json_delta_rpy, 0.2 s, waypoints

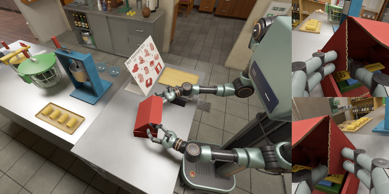R 553 -99 107, 88 45 -17, 42 -89 -16, 1, tips 0 -8 146, 12 10 147, -12 11 147. L 537 96 106, 88 -45 -17, -42 -89 16, 10, tips 0 12 147, 12 -13 146, -12 -16 148. Base. Camera 501 444 796, 11 -64 -76, -99 -16 -1

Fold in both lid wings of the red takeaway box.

{"right": {"position": {"x": -0.7, "y": 0.4, "z": -0.2}, "rotation": {"roll": 0.0, "pitch": 0.1, "yaw": 0.1}, "grip": 0.00, "thumb": {"thumb_x": 0.0, "thumb_y": 4.3, "thumb_z": -2.2}, "index": {"index_x": 0.0, "index_y": -1.6, "index_z": -0.3}, "middle": {"middle_x": 0.0, "middle_y": -4.6, "middle_z": -1.7}}, "left": {"position": {"x": -34.2, "y": -0.7, "z": 1.6}, "rotation": {"roll": 0.0, "pitch": -0.1, "yaw": -0.1}, "grip": 0.32, "thumb": {"thumb_x": 0.0, "thumb_y": 16.8, "thumb_z": -1.1}, "index": {"index_x": 0.0, "index_y": -16.2, "index_z": 0.0}, "middle": {"middle_x": 0.0, "middle_y": -16.6, "middle_z": -2.6}}, "base": {"forward": 0.0, "left": 0.1, "turn_left": 0.0}}
